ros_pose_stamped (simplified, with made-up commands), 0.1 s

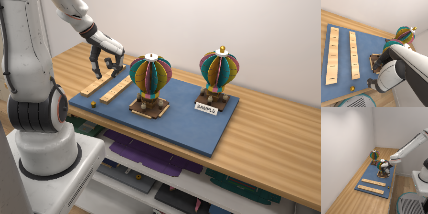R 500 39 1029, -10 6 -99, 68 -72 -11, 22, tips 22 36 176, 22 96 178, 9 62 105, -14 57 93, -30 55 84. Base. Camera -405 -441 1613, 78 21 -59, 30 -95 5
pose: {position: {x: 0.5004, y: 0.0387, z: 1.0286}, orientation: {x: -0.927, y: -0.371, z: 0.034, w: 0.046}}
gripper: {position: 0.0220}
thumb: {thumb_x: 0.0215, thumb_y: 0.0357, thumb_z: 0.1763}
index: {index_x: 0.0216, index_y: 0.0959, index_z: 0.1779}
middle: {middle_x: 0.0090, middle_y: 0.0620, middle_z: 0.1049}
ring: {ring_x: -0.0139, ring_y: 0.0569, ring_z: 0.0932}
little: {little_x: -0.0300, little_y: 0.0552, little_z: 0.0845}
base: {forward: 0.0000, left: 0.0000, turn_left: 0.000}

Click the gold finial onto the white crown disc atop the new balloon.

pose: {position: {x: 0.4926, y: 0.0509, z: 1.0070}, orientation: {x: -0.951, y: -0.305, z: 0.028, w: 0.042}}
gripper: {position: 0.0191}
thumb: {thumb_x: 0.0215, thumb_y: 0.0366, thumb_z: 0.1763}
index: {index_x: 0.0216, index_y: 0.0969, index_z: 0.1779}
middle: {middle_x: 0.0090, middle_y: 0.0620, middle_z: 0.1059}
ring: {ring_x: -0.0139, ring_y: 0.0569, ring_z: 0.0942}
little: {little_x: -0.0300, little_y: 0.0552, little_z: 0.0855}
base: {forward: -0.0001, left: -0.0002, turn_left: 0.000}
